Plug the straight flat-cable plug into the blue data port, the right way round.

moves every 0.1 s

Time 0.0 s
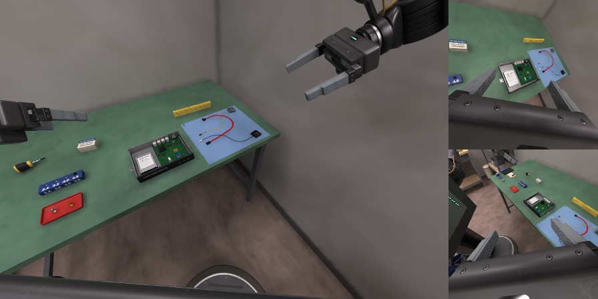C547 R542544343416555497492494599110e633533295 L402565334523561576596472494110e348519232

hold
L501502502500499497500
L503504505500498493494
L505508509499497488500
L506511511498496484496
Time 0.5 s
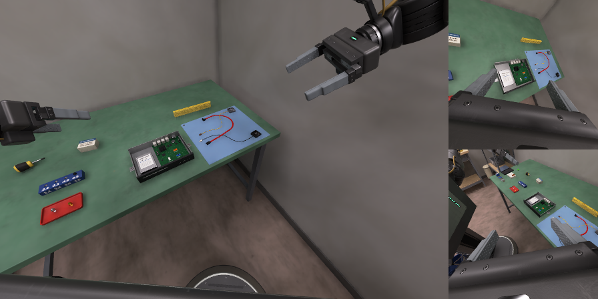C547 R542544343416555497492494599110e633533295 L403567336528559576592460498100e346523234

L508514513497495481500
L509514514496495481496
L510514514495495482500
L511514514494494483497
L512515514492494483500
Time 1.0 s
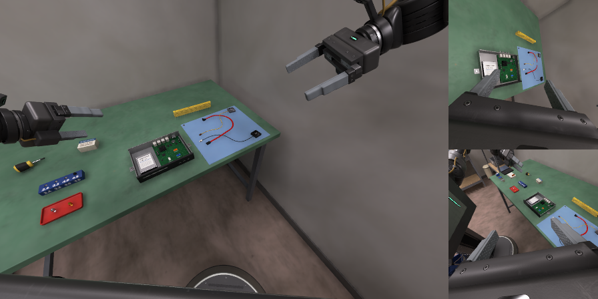C547 R542544343416555497492494599110e633533295 L408575343539555574574433511093e343535242

L512515514491494483496
L513516515491493484500
L514516514490492485496
L514516514489492486500
L514516514488492488496
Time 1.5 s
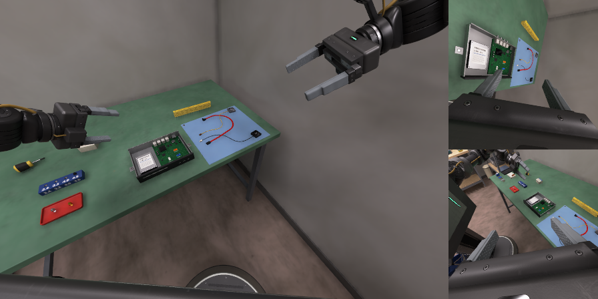C547 R542544343416555497492494599110e633533295 L415583351545556569550420532081e343560258

L516516514487491489500
L518515513486491490496
L518515513485490491500e516514539
L517515512486490492497e515503534
L517515512486489493500e513496530
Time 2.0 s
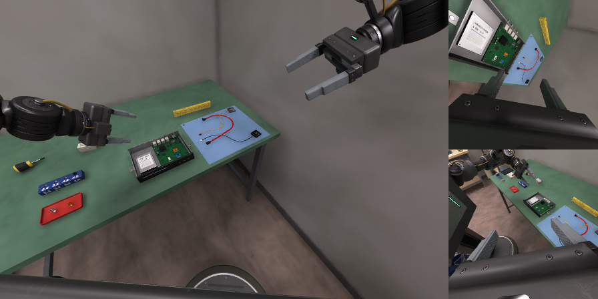C548 R542544343416555497492494599110e633532295 L424591358544565562529424559074e351572278

L517515511485489493496e514493530
L517515511485488494500e516491531
L518515511485487496496e516489532
L519514511485487497500e519486533
L518514510485487497496e521484532
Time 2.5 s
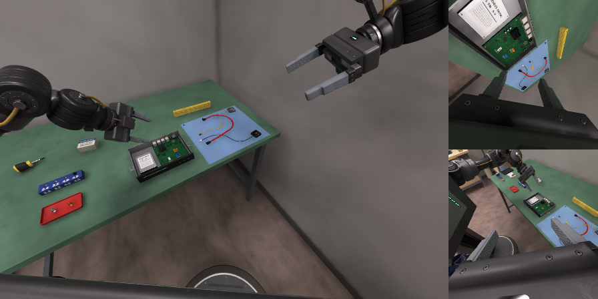C548 R542544343416555497492494599110e633533295 L433599363538577552507442581062e359567294

L518513510486487498500e521482530
L518514509486487499497e522481529
L518513509486487499500e525481529
L518513509486486500496e527478529
L518512509486486501500e529478528
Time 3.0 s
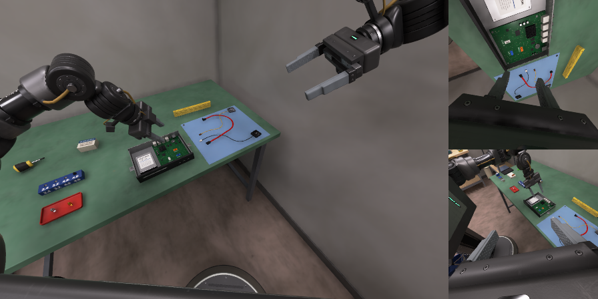C547 R542543343416555497492494599110e633532295 L442605368528588539485464592055e371557309

L518512508486485502496e531477527
L518512508487485502500e532476524
L518513508487485503500e537476524
L518512508487486503500e538479522
L519512509488486504500e542477521
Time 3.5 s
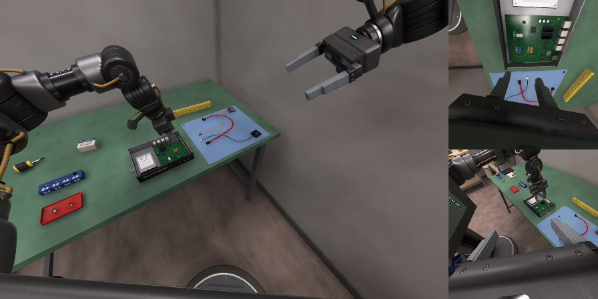C548 R542544343416555497492494599110e633532295 L452612373516596523462485591051e389546322

L519513509488485505500e546479520
L520513509488485505500e549482518
L521514509489485505500e553485516
L521515510489485506500e558489514
L519514510491488506500e556494511
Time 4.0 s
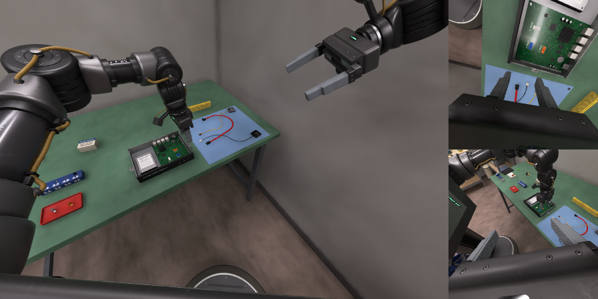C548 R542544343416555497492494599110e633533295 L462620378503600505439498580051e416537331

L516513509493491504500e547498507
L511509506497495502500e530501504
L504504503499498501500
hold
hold
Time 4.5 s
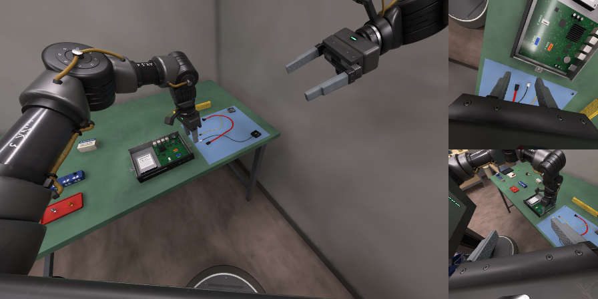C547 R542544343416555497492494599110e633533295 L466623380500600500434500575051e430538333

hold
L508505506501500499496
L517512513502500498490
L525519520502500497500
L529523523503500497495
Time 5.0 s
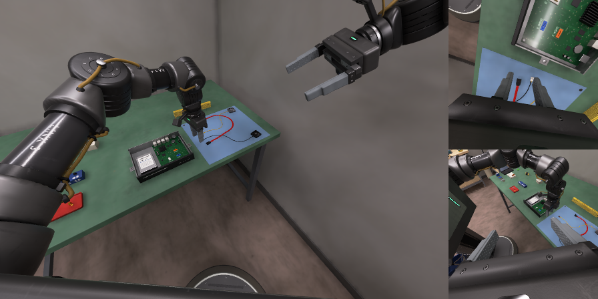C547 R542544343416555497492494599110e633533295 L473629386503600502434501575036e437542334

L530527524503500497500
L528529522503500497500
L519524515
L510516508502500499500
L503508503
